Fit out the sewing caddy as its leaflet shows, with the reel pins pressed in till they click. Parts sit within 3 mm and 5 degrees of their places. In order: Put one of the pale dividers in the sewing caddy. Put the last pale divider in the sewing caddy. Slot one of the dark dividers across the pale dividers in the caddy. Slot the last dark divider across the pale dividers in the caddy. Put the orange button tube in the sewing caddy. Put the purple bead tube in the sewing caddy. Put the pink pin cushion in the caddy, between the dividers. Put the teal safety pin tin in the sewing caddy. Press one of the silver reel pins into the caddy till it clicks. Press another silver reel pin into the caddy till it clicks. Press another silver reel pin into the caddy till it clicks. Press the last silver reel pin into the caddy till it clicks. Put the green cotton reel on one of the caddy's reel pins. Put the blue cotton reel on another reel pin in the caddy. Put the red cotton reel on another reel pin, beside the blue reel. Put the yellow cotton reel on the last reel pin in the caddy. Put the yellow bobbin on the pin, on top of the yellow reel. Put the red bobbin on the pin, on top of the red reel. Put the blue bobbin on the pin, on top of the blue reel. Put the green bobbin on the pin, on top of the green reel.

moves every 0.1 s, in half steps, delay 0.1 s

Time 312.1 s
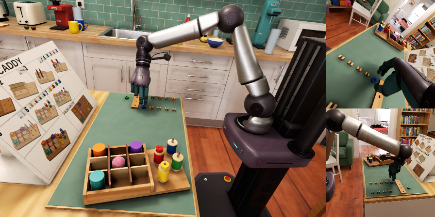C531 R488603433500600500500500400028t515525624i523568625m507569625r490540566l479539560e564517447

hold
R503510499t500498500i500502500m500502500
R504522497
R504530497
R504532497501498498500
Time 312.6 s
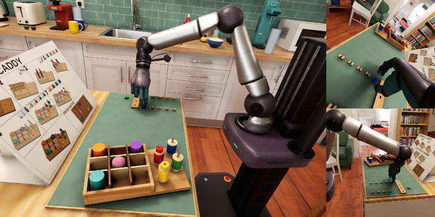C531 R488605433500600500500500400032t515523624i523570625m507570625r490540566l479539560e564517447

R503528499
R503522499
R502514501
hold
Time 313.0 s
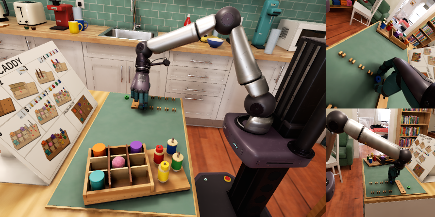C531 R488609432501600500501500400032t515523624i523570625m507570625r490540566l479539560e562519448

hold
hold
R501498498
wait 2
Rt500506500i500495500m500495500
hold
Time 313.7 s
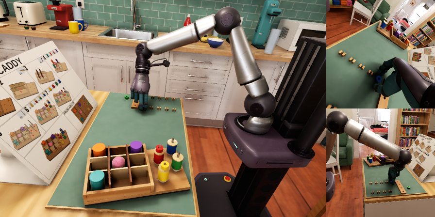C531 R488610432501600500501500400032t515523624i523570625m507570625r490540566l479539560e562519448

Ri500495500m500495500
Rt500505500i500495500m500495500
Rt500504500i500495500m500495500
Rt500504500i500495500m500495500
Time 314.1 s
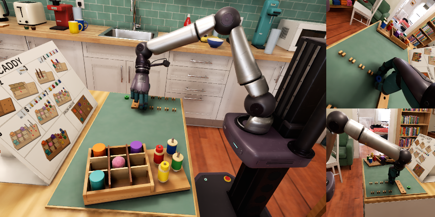C531 R488610432501600500501500400018t515530625i523564626m507564625r490540566l479539560e562519448

Ri500494500m500494500
Rt500503499i500498499m499498499
Rt501509497i499497498m499497498r500500498l500500498
Rt501515495i499495498m499495497r500500497l501500497
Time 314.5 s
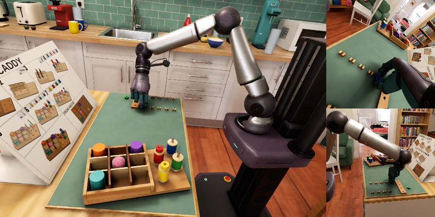C531 R488610432501600500501500400015t515530625i524560626m506560626r490540566l479539560e562519448

R502498501t501515495i499494498
R503486499500502500500i499493498m500494497r500500497l501501497
R505472496500504500500t501513496i499492497r500500497
R509458482501510503500m500493497l500500498
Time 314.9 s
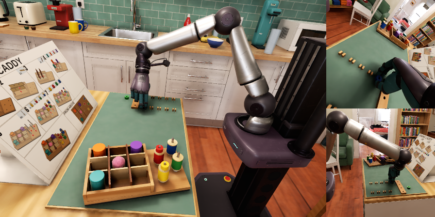C531 R488609432501600500500500400013t515533624i524561625m506561625r490540562l479540556e562519448

R516454466499514502500r500500497l500500498
R524454442500520500500
R529458425500522500500r500501497l500501498
R535460405500526500500
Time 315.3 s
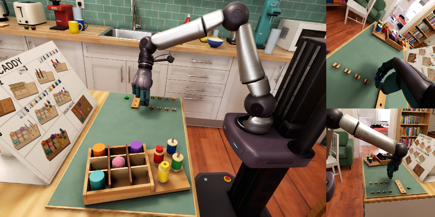C531 R491602426500600500492500400013t515533624i524561625m506561625r490540559l479540554e567515444

R541462393500530500500
R547464382500534500500m500494498r499501498l500501498
R550464377500534500500
R548464376499534502500
